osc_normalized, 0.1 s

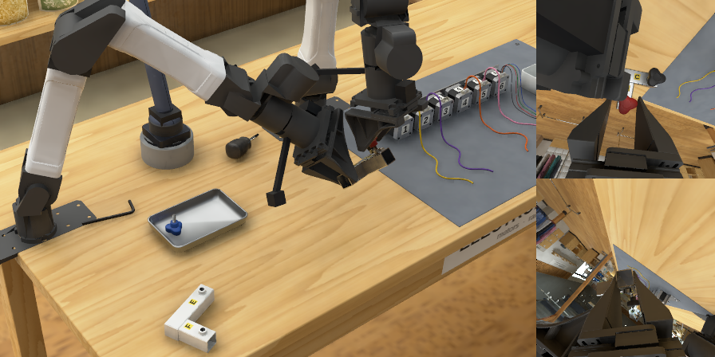R 354 134 97, 42 70 -58, -69 -17 -70, 25. L 348 182 154, 24 2 -97, -21 98 -3, 40. Camera 1216 -700 986, -63 49 -60, 60 80 2

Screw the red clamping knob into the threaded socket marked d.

[0.000, 0.001, 0.000, 0.000, 0.000, 0.000, 0.61, -0.002, 0.003, 0.003, -0.218, -0.040, 0.243, -0.15]
